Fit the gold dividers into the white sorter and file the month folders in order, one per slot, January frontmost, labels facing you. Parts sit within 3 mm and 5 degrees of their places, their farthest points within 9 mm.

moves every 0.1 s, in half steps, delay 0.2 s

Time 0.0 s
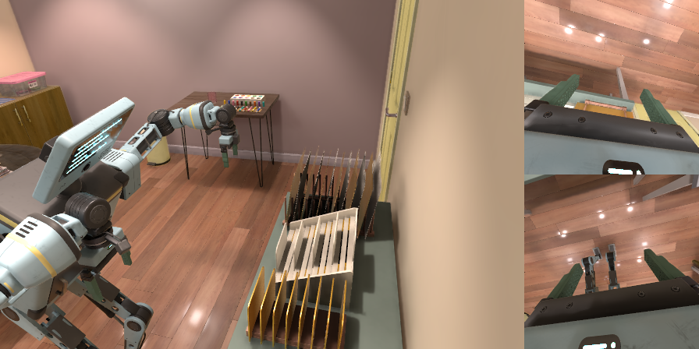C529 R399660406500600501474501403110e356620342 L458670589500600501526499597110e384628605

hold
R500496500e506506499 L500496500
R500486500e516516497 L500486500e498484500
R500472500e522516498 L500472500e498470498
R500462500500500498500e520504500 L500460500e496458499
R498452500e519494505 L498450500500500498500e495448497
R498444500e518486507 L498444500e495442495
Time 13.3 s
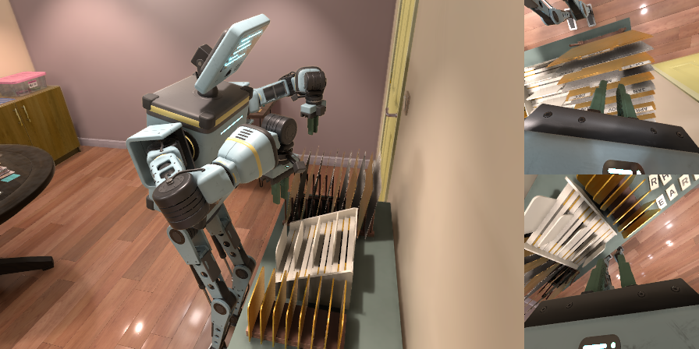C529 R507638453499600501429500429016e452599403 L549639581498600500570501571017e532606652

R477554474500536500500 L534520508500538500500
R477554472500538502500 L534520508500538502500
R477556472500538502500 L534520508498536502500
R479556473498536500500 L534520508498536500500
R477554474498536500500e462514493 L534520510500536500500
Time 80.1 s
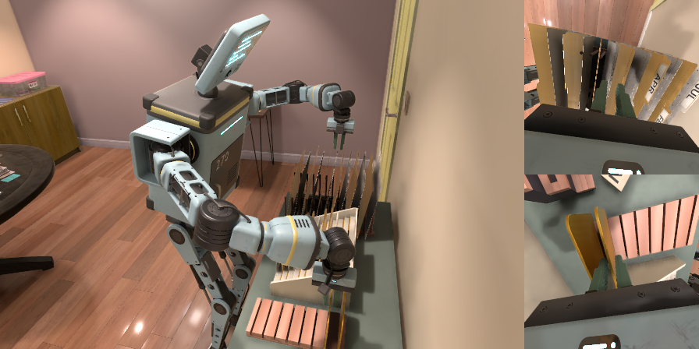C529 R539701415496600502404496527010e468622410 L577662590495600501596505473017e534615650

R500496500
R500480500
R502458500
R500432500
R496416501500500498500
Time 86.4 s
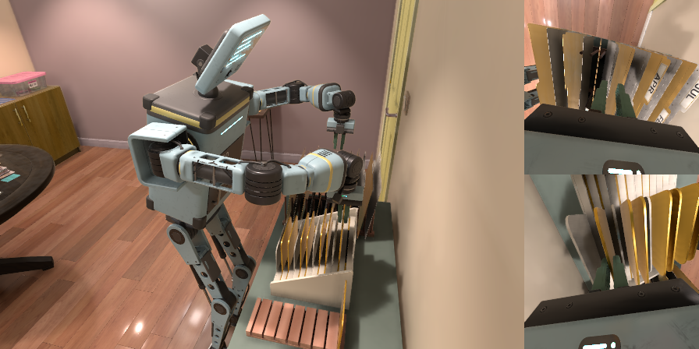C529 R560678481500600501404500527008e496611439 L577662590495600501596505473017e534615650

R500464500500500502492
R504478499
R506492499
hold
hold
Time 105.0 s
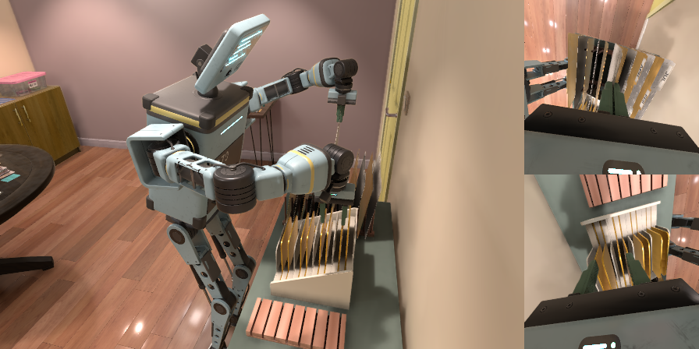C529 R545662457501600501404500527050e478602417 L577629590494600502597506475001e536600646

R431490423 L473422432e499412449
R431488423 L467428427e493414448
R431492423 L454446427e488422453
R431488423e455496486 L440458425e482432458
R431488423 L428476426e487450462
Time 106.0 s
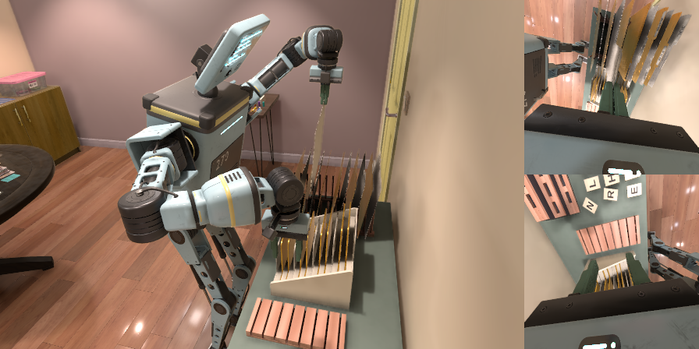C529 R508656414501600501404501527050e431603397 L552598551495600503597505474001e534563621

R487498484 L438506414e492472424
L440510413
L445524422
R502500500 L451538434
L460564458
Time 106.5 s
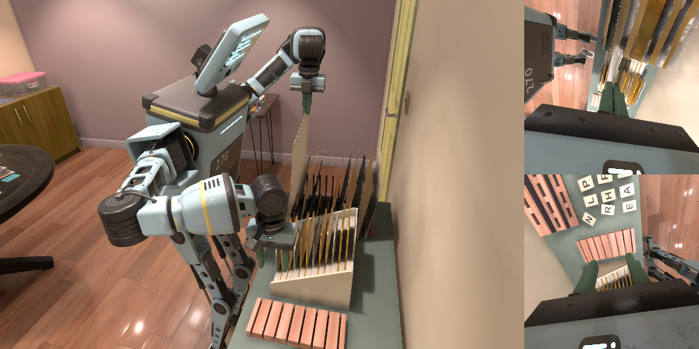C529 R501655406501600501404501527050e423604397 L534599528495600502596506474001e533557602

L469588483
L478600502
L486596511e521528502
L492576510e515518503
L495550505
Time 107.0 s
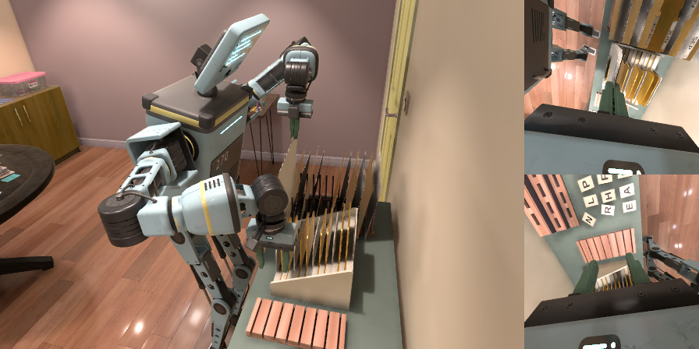C529 R501655406501600501404501527050e423604397 L523618518495600502597506474001e537561592

L498524502500502500500
hold
hold
hold
L497502496
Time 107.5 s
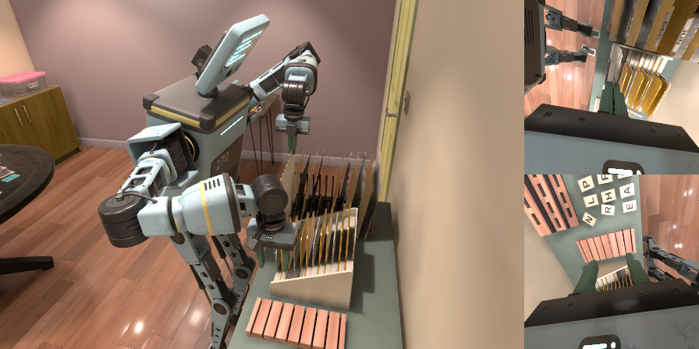C529 R501654406501600501404501527050e423605397 L522630519495600502596505474001e539565592

L497506492498500500500
L496512491496502499500
L496522491
L499546494498500498500
L500570498e514526487
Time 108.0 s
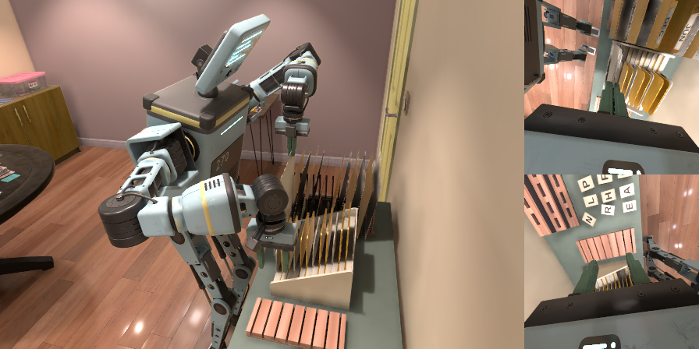C529 R501655406501600501404501527050e423605397 L521632517496600501596504473001e539565591

L500584500e515532481
R500500500 L500584500e515534479
L500562500e512526488
L500532500e507516495
L500510500e502504498
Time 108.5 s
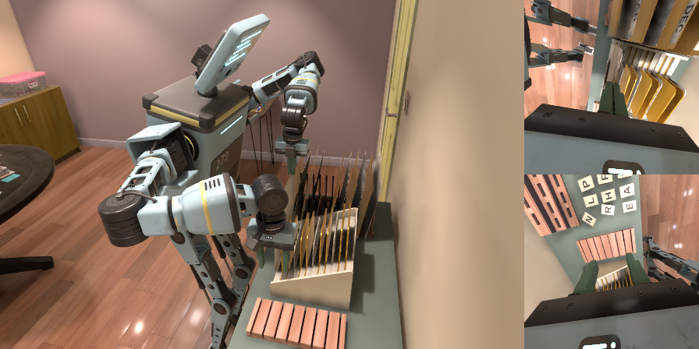C529 R501655406501600501404501527050e423604397 L521652517496600501596504473001e543573587

hold
hold
hold
L500500500
hold
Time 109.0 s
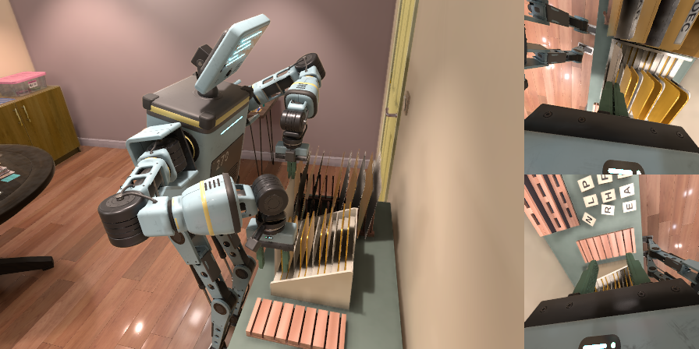C529 R501655406501600501404501527050e423605397 L521654517496600500596504473001e544574586

L502506500
L502516500
L502526500
L502534500
L500536500
L500534500
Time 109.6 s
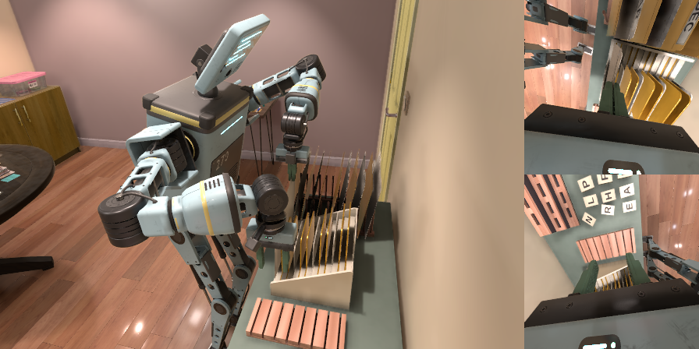C529 R501655406501600501404501527050e423605397 L522657517496600500596504473001e545576585

L498528500500500502500e503510491
L498522500
L498516500
hold
L500502500
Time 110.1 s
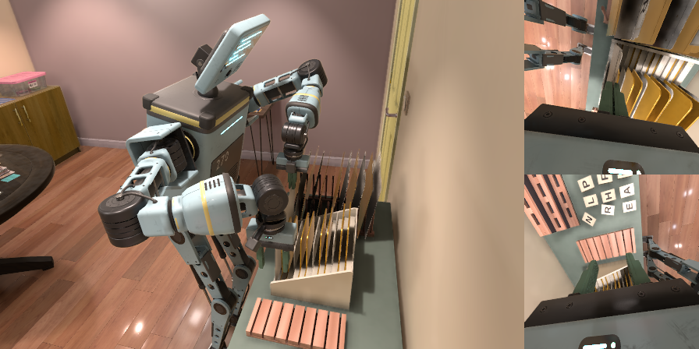C529 R501655406501600501404501527050e423604397 L522666517496600501596504473001e546580583

hold
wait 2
L502498500
hold
L502500500500500500510
L502500500500500500507
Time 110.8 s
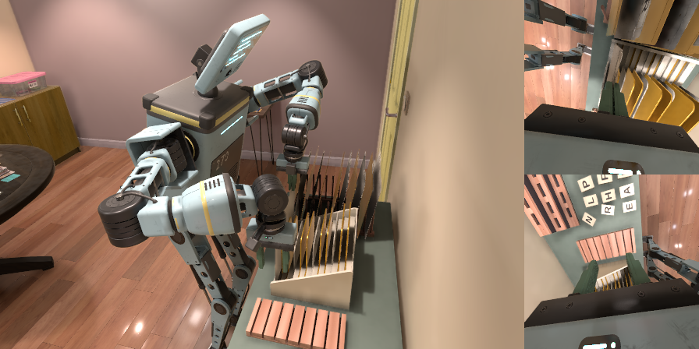C529 R501655406501600501404501527050e423604397 L522667517496600501596504473001e546581583

L500498500
L500482500
L504466501
L525456514
L548456532500500500511
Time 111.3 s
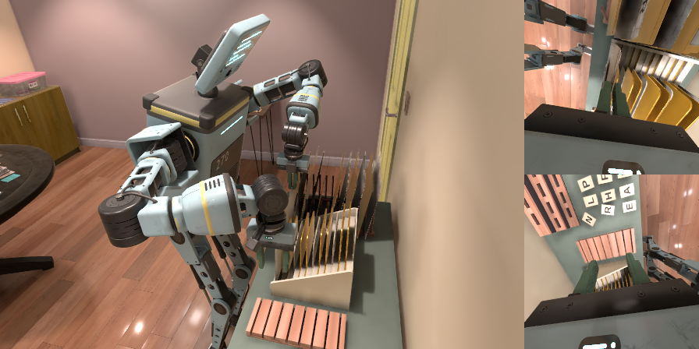C529 R501655406501600501404501527050e423605397 L522664517496600501596504473006e546580583

L569474546e504498568
L581494555e505506572
L585502556500500502500e504514568
L585504556e503518564
L585504556e500518559
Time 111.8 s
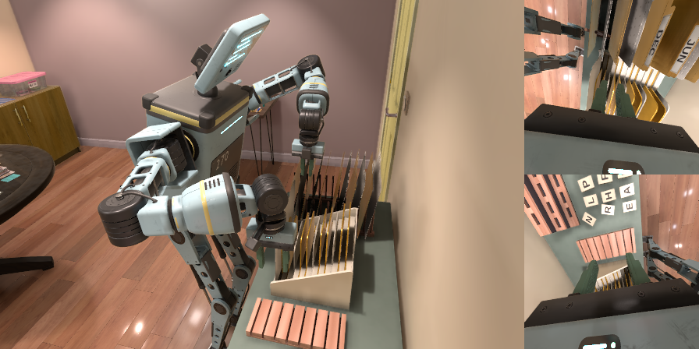C529 R501655406501600501404501527050e423604397 L538658528495600501596505473017e546578598

L586506558e499520553
L586502558502500500500e498520545
L586506558e499522539
L587504555e498518533
L587506555e499518527
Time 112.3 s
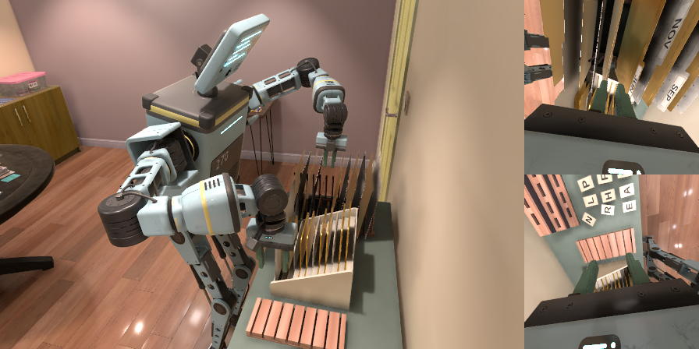C529 R501655406501600501404501527050e423604397 L562659544494600502596506473017e547584614

L587504555500498500500e499514518
L585504556e500514512
L588504557e501514508
L588506557502500500500
L588508557
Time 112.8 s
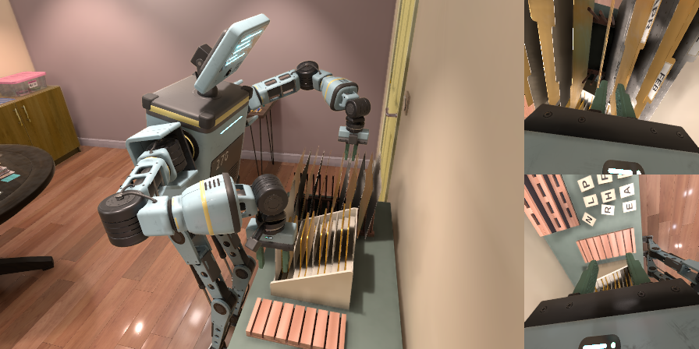C529 R501654406501600501404501527050e423604397 L585660561494600501596507474017e546589621

L587506555
L581514553
L572522548
L550524532
L527526515502500500500
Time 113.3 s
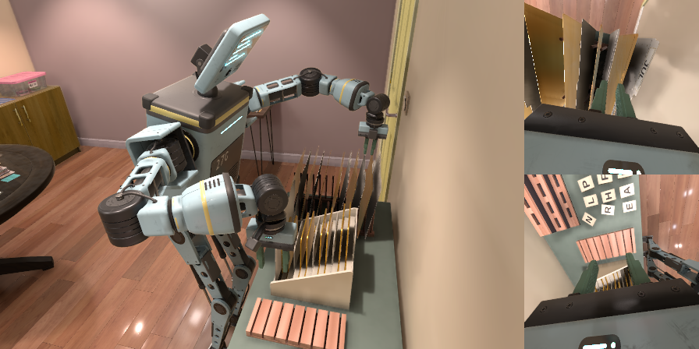C529 R501655406501600501404501527050e423604397 L608664577493600502596507475017e549595619

L511516506
hold
hold
hold
L500510500498500500500e500498500
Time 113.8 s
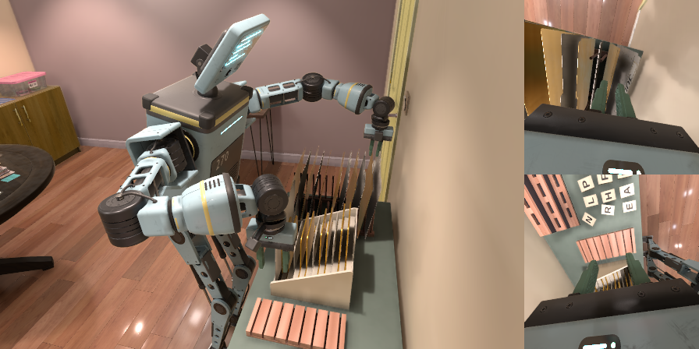C529 R501655406501600501404501527050e423604397 L613668580493600503596508475017e550600615

L498520500
L496530499
L496534501
L496528501
L498516500
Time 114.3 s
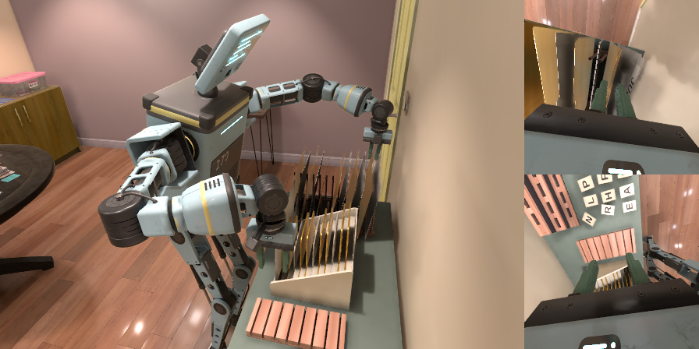C529 R501655406501600501404501527050e423604397 L613673580493600502596507475017e550601615

L500508500
hold
hold
L500498498500500500483
hold
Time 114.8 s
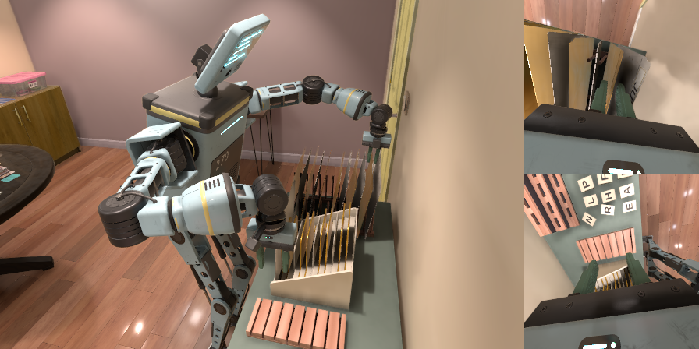C529 R501655406501600501404501527050e423604397 L612676581493600502596507475017e551603615

L500500500
hold
L502498500
L500478502
L500454502
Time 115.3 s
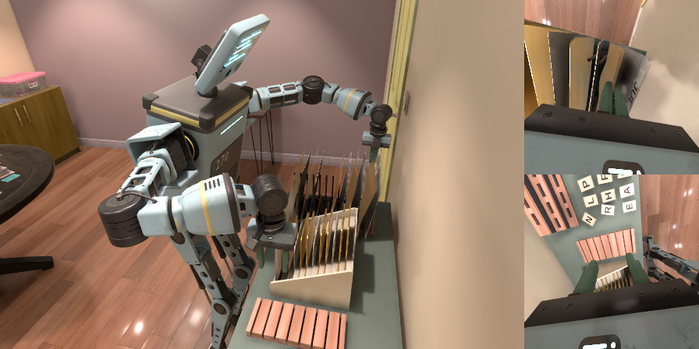C529 R501655406501600501404501527050e423604397 L612676581493600502596508475002e551603615

L501430504e493464507
L499412506e491456506
L499398508e491454504
L501392508e489454498
L501394504e492456489
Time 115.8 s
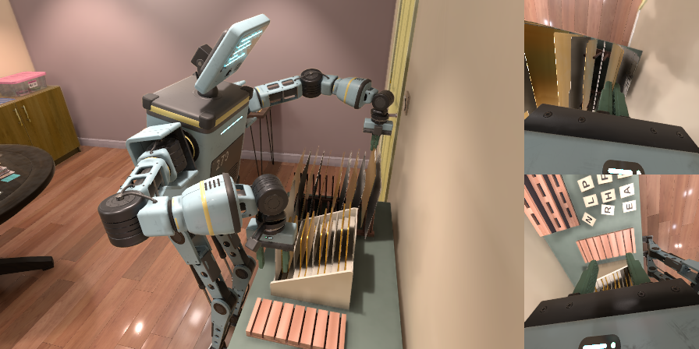C529 R501654406501600501404501527050e423604397 L612659581493600502596507474002e549596617

L502390498e492456479
L500392490e490458469
L498390480
L493396473502500500500
L486400468
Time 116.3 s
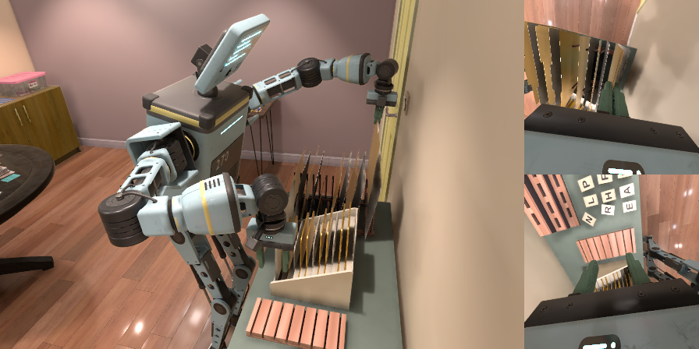C529 R501654406501600501404501527050e423604397 L613629581493600501596507474002e547584613

L469406463
L453422464
L433446465e475458531
L419472470e475464553
L409486468e476472557
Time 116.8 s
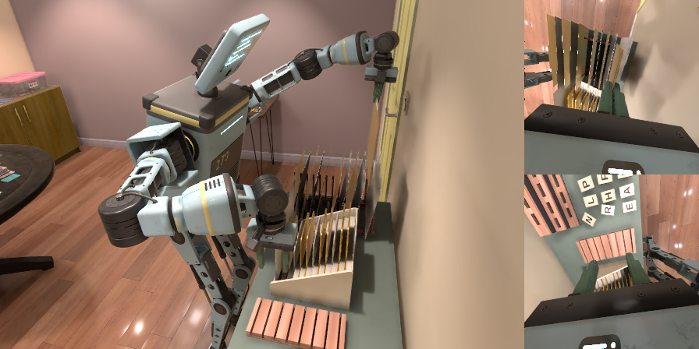C529 R501655406501600501404501527050e423604397 L605604571493600502596507474002e544573603

L403492460e478480549
L400496455e480482536
Re498494500 L402496451498502500500e482482522
L407500444e487482504
L409504437e492486489
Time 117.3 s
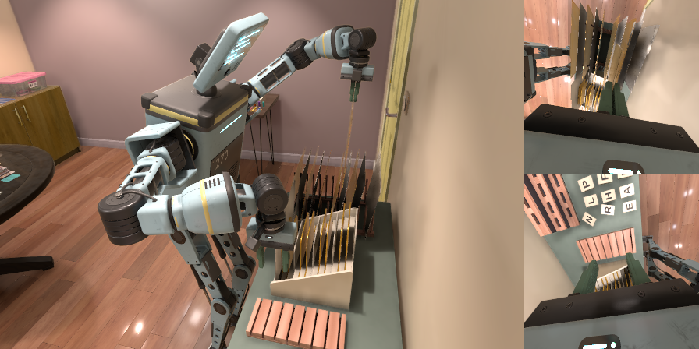C529 R501654406501600501404501527050e423604397 L580600560494600502596506474002e537565616

L413492432e488476480
Re500506500 L416502430e492478467
L419500423e490474455
L425506420e494480444
L428502417e491480441
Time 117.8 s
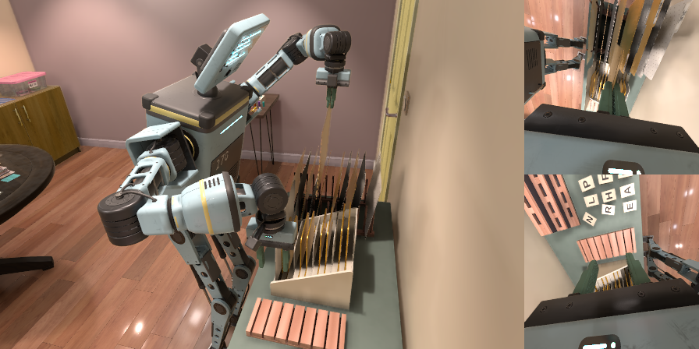C529 R501654406501600501404501527050e423604397 L556599542494600502596506473002e534559613

L430506417e488480435
L437518422e490486433
L443530429e493494438
L452554446e502506455
L462578470e512516476
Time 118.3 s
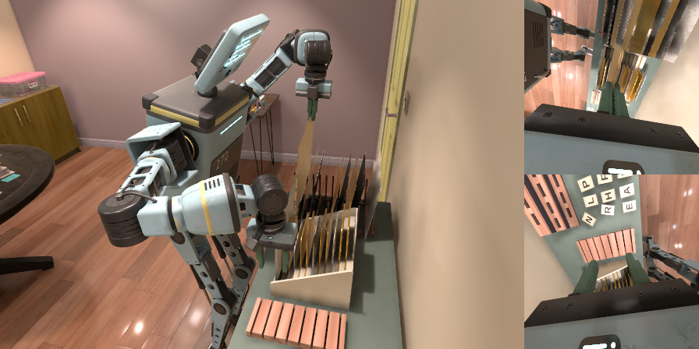C529 R501655406501600501404501527050e423604397 L537602519493600502596507473002e531554596

L474594492e517520493
L483596507e518522501
L488582510
L493562507
L496528501
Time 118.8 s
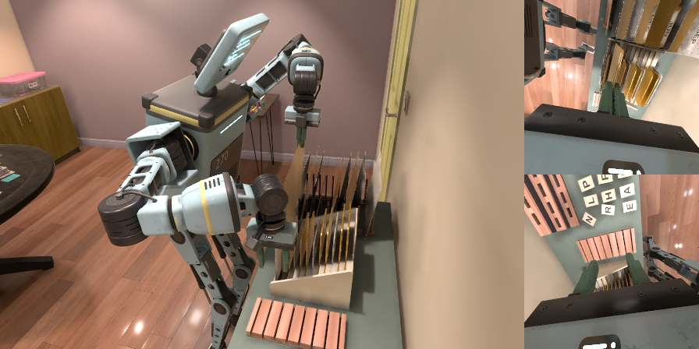C529 R501655406501600501404500527050e423604397 L529624514493600502596507473002e534557589

L498512500
hold
hold
hold
L496508501
L490518502498500498500
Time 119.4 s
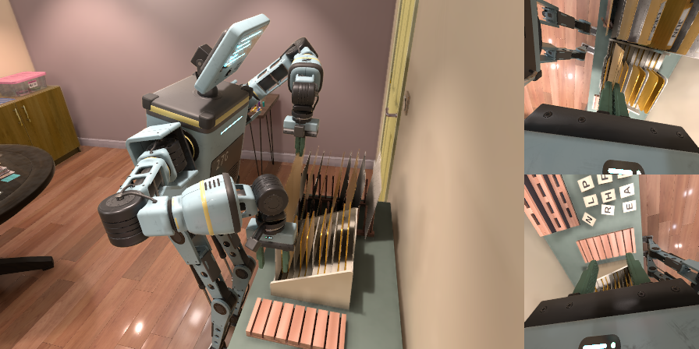C529 R501655406501600501404501527050e423604397 L528630515493600502596507473002e536561589

L492538503
L496556503e508512490
L500570500
L502574500
L500576500
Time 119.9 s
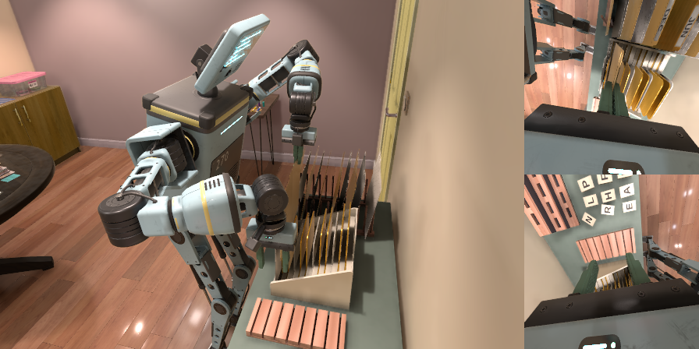C529 R501655406501600501404501527050e423604397 L526640515494600501596506473002e537563588

L500572500e512528477
L502562500e509522482
L500550500e507520484
L500542500e508520488
L500536500e506516491
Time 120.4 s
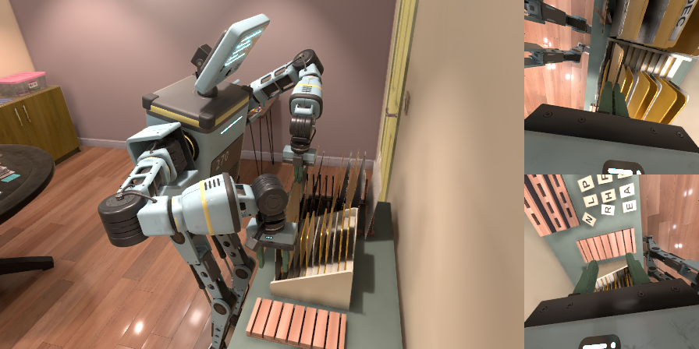C529 R501654406501600501404501527050e423604397 L527660515494600501596506473002e541570583

L500528500
L498522500
L498514500
hold
hold
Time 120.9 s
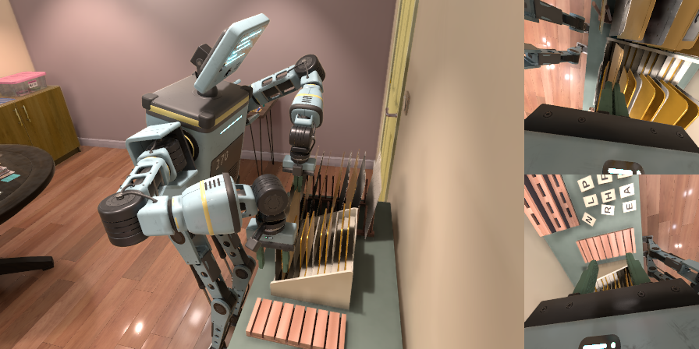C529 R501655406501600501404501527050e423604397 L527668515494600501596506473002e543575580

hold
L500500500498500500510
L500500500498500500506
L502490500500500500500
L502474500
L506458513
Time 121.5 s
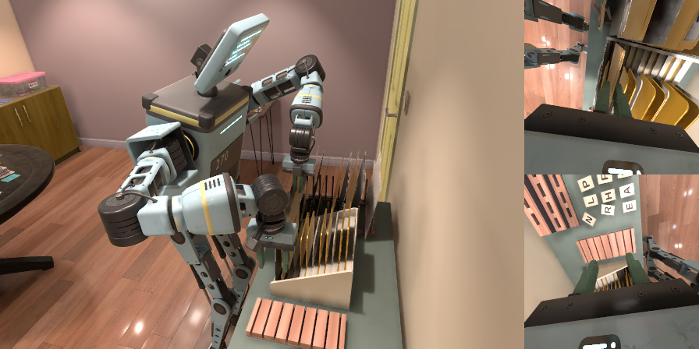C529 R501655406501600501404501527050e423604397 L527668515494600500596505473005e543575580

L513450536e495472550
L517460562500500500512e496476568
L521482586e499488587
L526498597502498502500e499496596
L526506599
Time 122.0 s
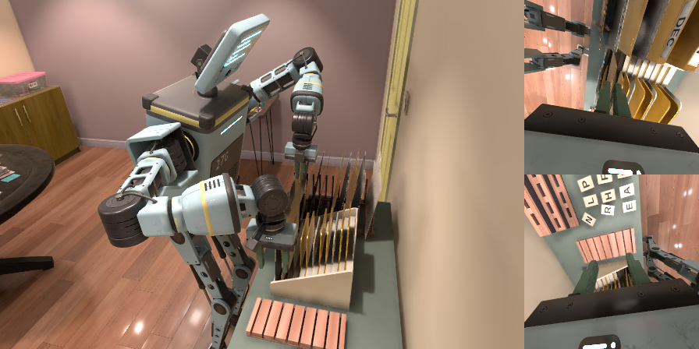C529 R501655406501600501404501527050e423604397 L530658525495600500596505473015e542570591

L526506599
L524504599e492534613
L523504595e491556618
L526508597502500502500e482560613
L528506597e469560611
